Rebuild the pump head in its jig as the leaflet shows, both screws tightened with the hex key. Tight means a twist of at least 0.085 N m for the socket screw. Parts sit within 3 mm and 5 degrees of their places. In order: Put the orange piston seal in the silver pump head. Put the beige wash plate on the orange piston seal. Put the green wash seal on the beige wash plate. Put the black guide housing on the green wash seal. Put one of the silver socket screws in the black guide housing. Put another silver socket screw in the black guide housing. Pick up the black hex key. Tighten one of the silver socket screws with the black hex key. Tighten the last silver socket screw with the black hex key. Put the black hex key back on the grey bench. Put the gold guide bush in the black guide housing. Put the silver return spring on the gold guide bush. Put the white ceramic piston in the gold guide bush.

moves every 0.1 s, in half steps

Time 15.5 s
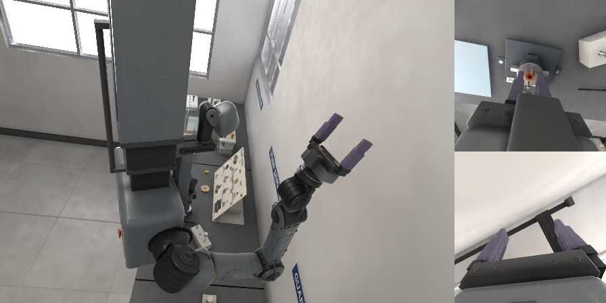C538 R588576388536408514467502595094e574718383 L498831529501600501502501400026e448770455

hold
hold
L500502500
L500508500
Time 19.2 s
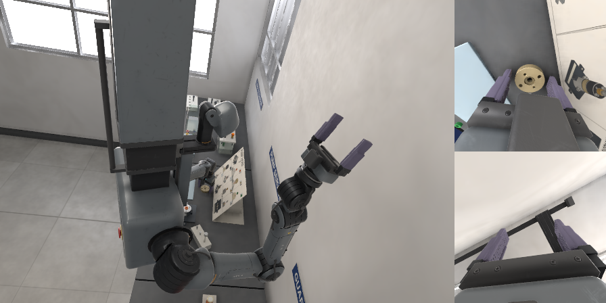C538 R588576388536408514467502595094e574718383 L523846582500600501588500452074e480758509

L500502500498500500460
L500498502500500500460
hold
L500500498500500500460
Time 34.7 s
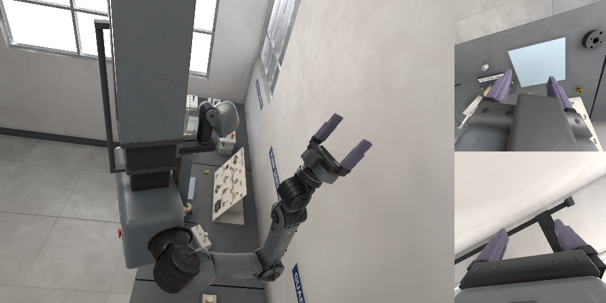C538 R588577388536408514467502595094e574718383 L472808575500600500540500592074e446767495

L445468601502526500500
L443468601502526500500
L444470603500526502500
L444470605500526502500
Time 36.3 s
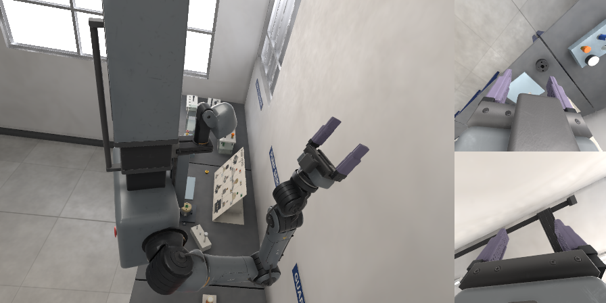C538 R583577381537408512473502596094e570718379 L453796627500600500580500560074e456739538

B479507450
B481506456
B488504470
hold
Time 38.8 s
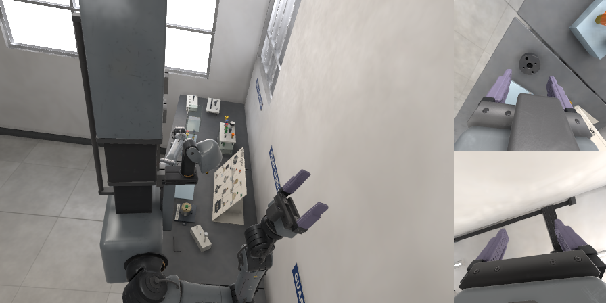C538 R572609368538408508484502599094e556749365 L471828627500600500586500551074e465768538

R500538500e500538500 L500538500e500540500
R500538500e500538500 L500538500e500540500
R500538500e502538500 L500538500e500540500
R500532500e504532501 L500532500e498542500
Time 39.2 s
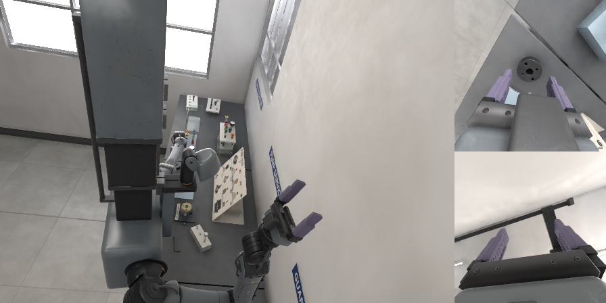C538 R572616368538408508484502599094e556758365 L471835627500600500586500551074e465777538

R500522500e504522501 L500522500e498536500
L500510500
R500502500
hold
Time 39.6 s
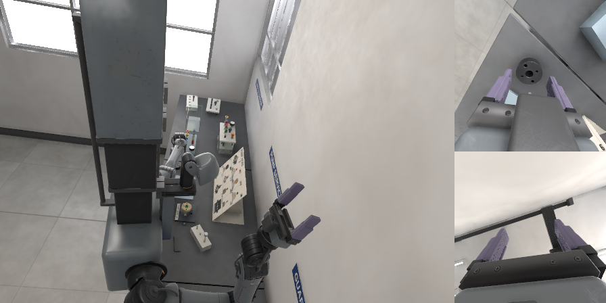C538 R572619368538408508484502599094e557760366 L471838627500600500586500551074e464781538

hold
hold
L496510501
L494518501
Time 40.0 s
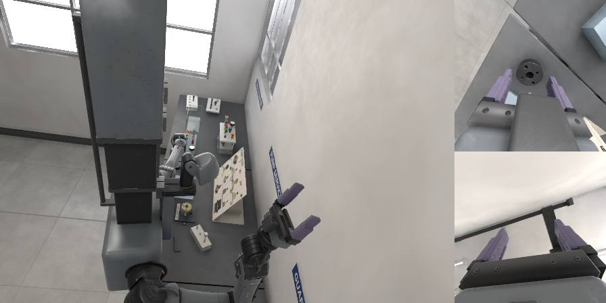C538 R572619368538408508484502599094e557760366 L470839627500600500586500551074e464781538

L496522501
L500524500
L500520502
L500514502
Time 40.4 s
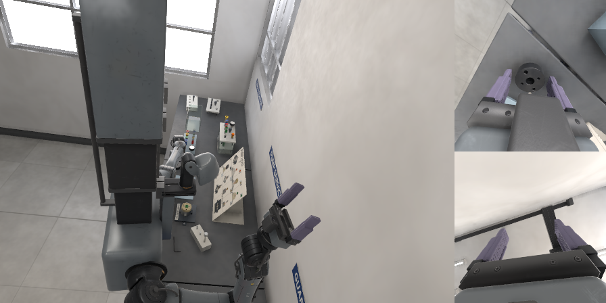C538 R572619368538408508484502599094e557760366 L470844628500600500586500551074e465780538

hold
hold
L500500500500500500460
L500500498500500500460
L500500500500500500460
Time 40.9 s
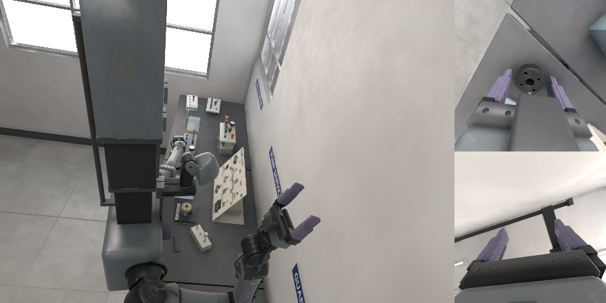C538 R572619368538408508484502599094e557760366 L470844628500600500586500551074e465780538

hold
L500500500500500500460
L500500500500500500460
L500500500500500500490
L500500500500500500490
L500500500500500500490
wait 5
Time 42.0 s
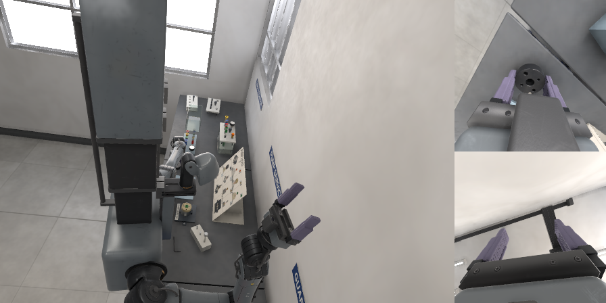C538 R572619368538408508484502599094e557760366 L470844628500600500586500551057e465780539

L500486500
L500474500
hold
L500494500
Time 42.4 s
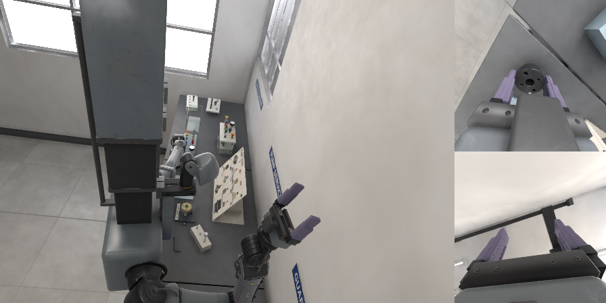C538 R572619368538408508484502599094e557760366 L470841628500600500586500551057e465781538

L500498500
hold
L500498502
R500494500 L500492502
R500482500e500482500 L500480500e500484498
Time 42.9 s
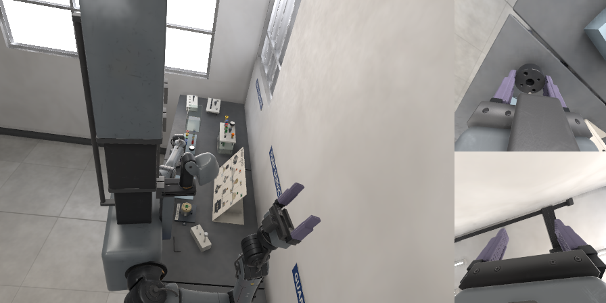C538 R572619368538408508484502599094e557760366 L470840628500600500586500551057e465781538

R500470500e498470500 L500470500e500468498
R500462500e498462500 L500460502e500458500
R500454500e502454500 L500452500e500460500
R500450500e504450501 L500448500e500460500
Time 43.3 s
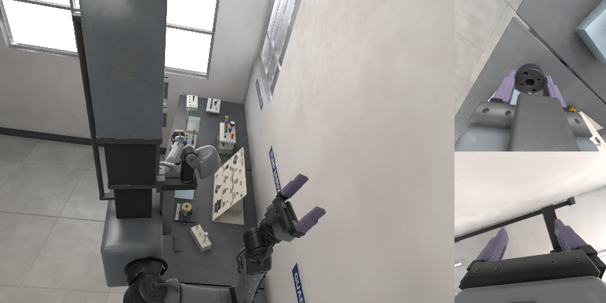C538 R571610368538408508484502599094e557751366 L470831628500600500586500551057e464773538

R500456500e502456502 L500456500e500462500
R500460500e500460500 L500458500e498462500
R500460500e500460500 L500458500e500460500
R500460500e500460500 L500460500e500460500
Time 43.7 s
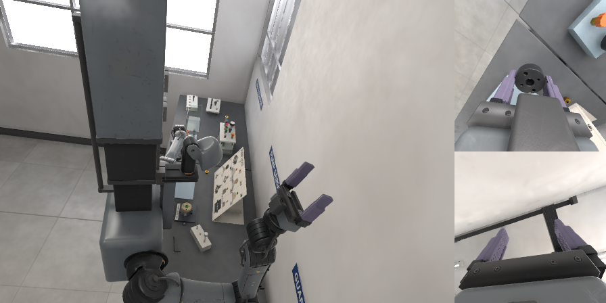C538 R572600368538408508484502599094e558741366 L470822627500600500586500551057e464764538

R500462500e500462500 L500462500e500460500
R500462500e500462500 L498462500e500460500
R500462500e500462500 L500460502e500460500
R500462500e500462500 L500460502e500460500
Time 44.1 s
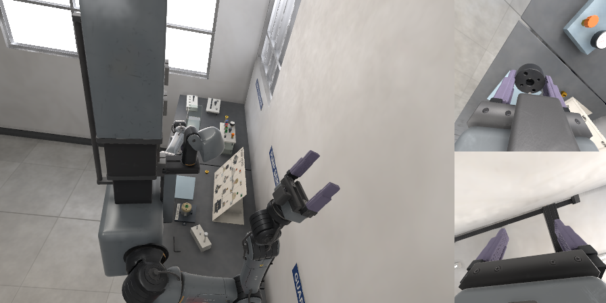C538 R572591368538408508484502599094e558732366 L470813628500600500586500551057e464755538

R500462500e500464500 L500462500e500460500
R500460500e500460500 L500460500e500460500
R500460500e500460500 L500458500e500460500
R500462502e500462500 L500458500e500460500
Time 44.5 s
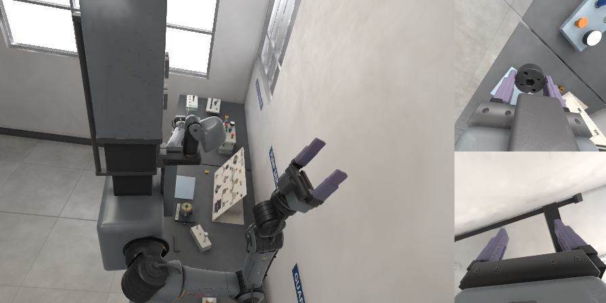C538 R572582368538408508484502599094e558723366 L470804628500600500586500551057e464746538

R500466502e498466498 L500464500e500460500
R500474500e496474499 L500474500e502460500
R500486500 L500486500e502476500
R500498500
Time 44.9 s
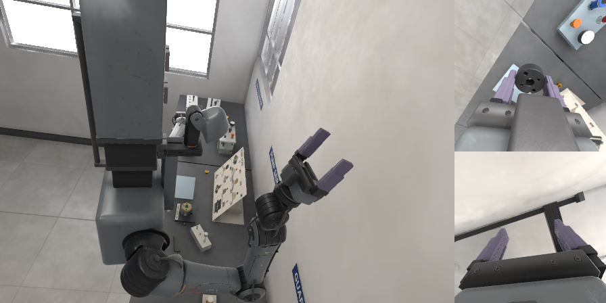C538 R572577368538408508484502599094e557718366 L470798628500600500586500551057e465738538

hold
hold
hold
R500498500
B498499498
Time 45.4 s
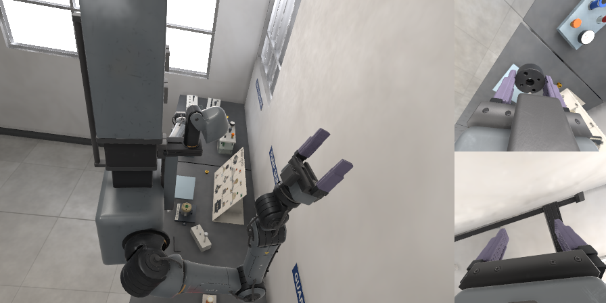C538 R572577368538408508484502599094e557718366 L470799627500600500586500551057e465738538

B490494492
B479489483
B468483474
B460479467
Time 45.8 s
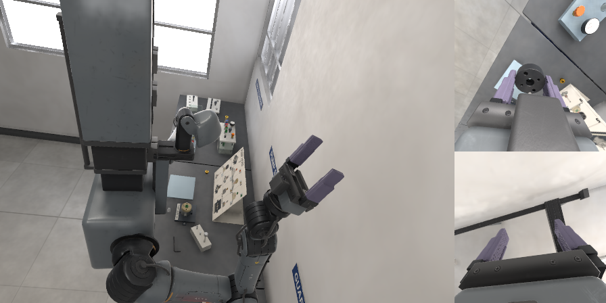C538 R562577357538408506489501599094e547718355 L473798621500600500588500547057e463738532

B453475461
B447473457
B444472455
B444472455
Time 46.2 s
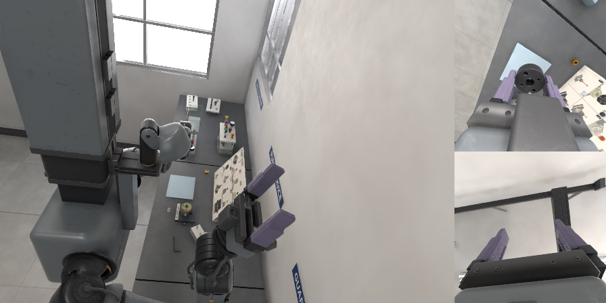C538 R534577328538408501502502600094e519718328 L480799601500600500594500535057e459738515

B446472456
B450474459
B457478464
B465482470
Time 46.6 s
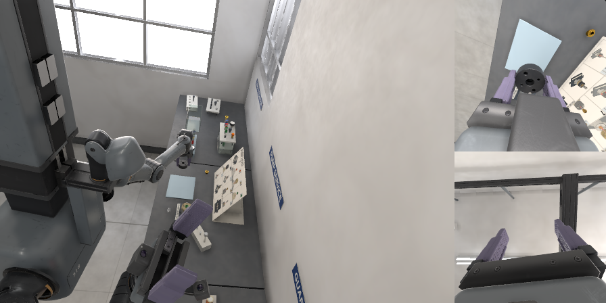C538 R502577304539408496515502599094e488718306 L484799581500600500597500523057e452738498

B474486478
B484491487
hold
hold
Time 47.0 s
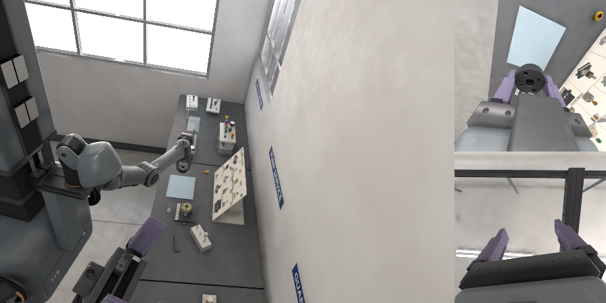C538 R491577296538408494519502598094e476718299 L484799574500600500598500518057e449739493

hold
hold
hold
hold
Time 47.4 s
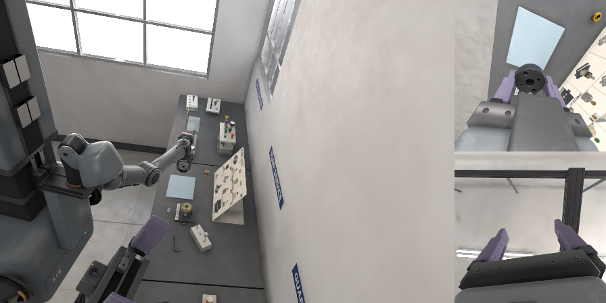C538 R491577296538408494519502598094e477718299 L485799575500600500598500518057e449738493

L501500496500502500500
L507504472500512500500
L515510444500522500500
L524528418500532500500
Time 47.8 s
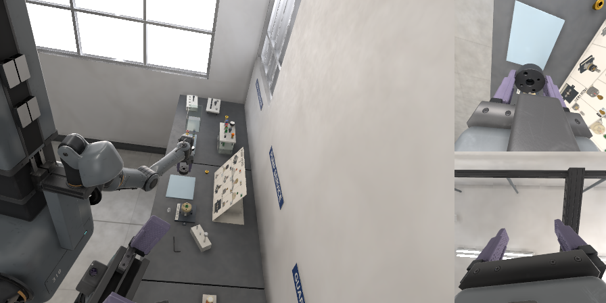C538 R491577296538408494519502598094e477718299 L486799571500600500599500512057e448745488

L527546403500540500500
L528556396498544500500
L528558398498544500500
L529560402500544500500
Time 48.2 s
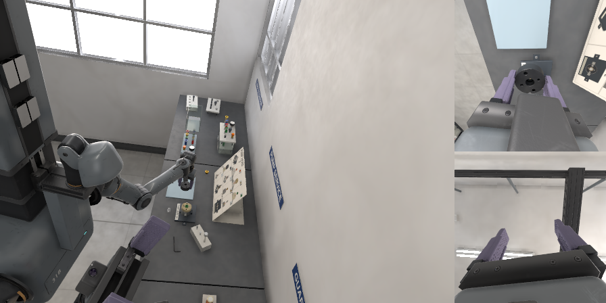C538 R491577296538408494519502598094e477718299 L493811547500600500597500477057e444758472

L526564407500544500500
L520558427500536500500
L515546452500526500500
L508524480500514500500
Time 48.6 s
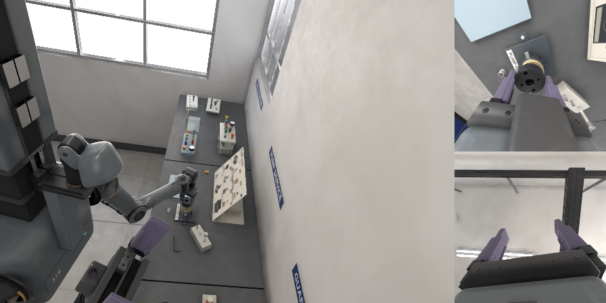C538 R491577296538408494519502598094e477718299 L497824530500600500587500451057e441764460

L503508495
hold
L500498500
hold
L500502500
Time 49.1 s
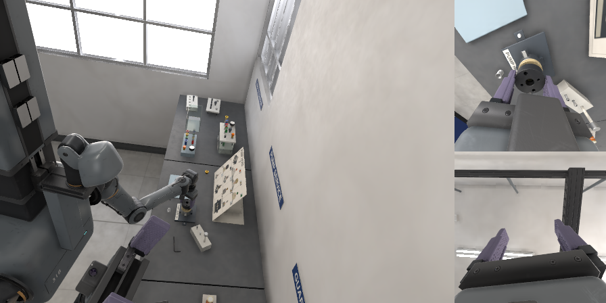C538 R491577296538408494519502598094e477718299 L498825529500600500586500450057e441764460

L500506502
L500510502
L500514500
L500510500
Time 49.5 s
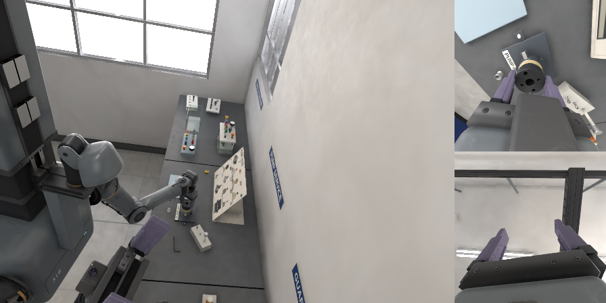C538 R491577296538408494519502598094e477718299 L498827529500600500586500450057e441764460

hold
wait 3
L500500500500500500510
hold
hold
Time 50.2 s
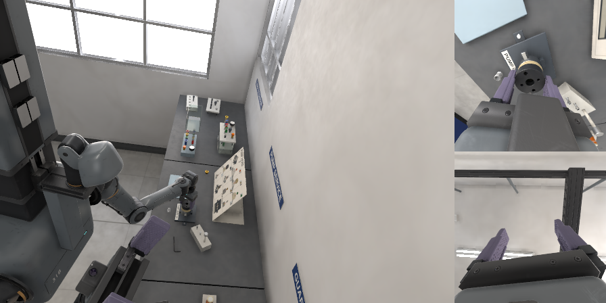C538 R491577296538408494519502598094e477718299 L498828529500600500586500450058e441764460

hold
hold
hold
L500490500
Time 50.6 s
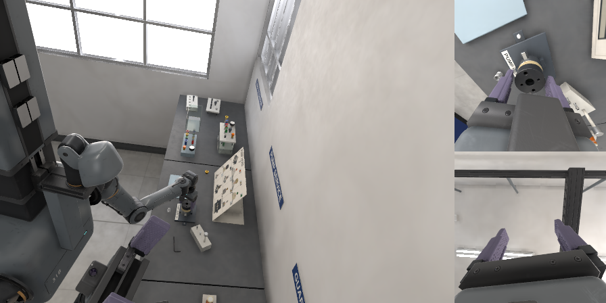C538 R491577296538408494519502598094e477718299 L498828529500600500586500450067e441764460

L500470500
L510456488500492498460
L523454463500478500460
L536470436500468500460
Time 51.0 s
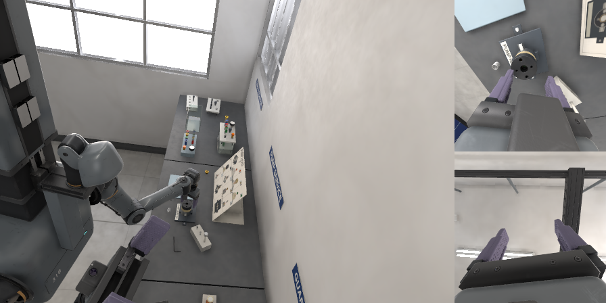C538 R491577296538408494519502598094e477718299 L501818524500600500592500460067e440765458

L548494417500462500500
L554518405498458500500
L556532407498458500473
L547540421500462500500
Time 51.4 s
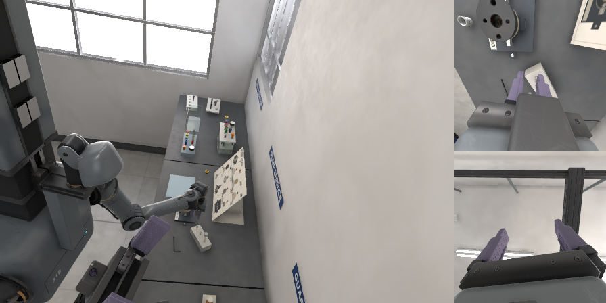C538 R491577296538408494519502598094e477718299 L513823504500600500600500490027e442766452

L533542444500470500500
L519532465500482498500
hold
L502502498500498500500
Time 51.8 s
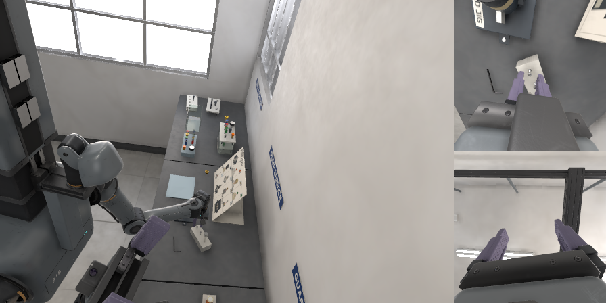C538 R491577296538408494519502598094e477718299 L517828497500600500600500502026e444766447

L500500502
hold
hold
hold
L498512500
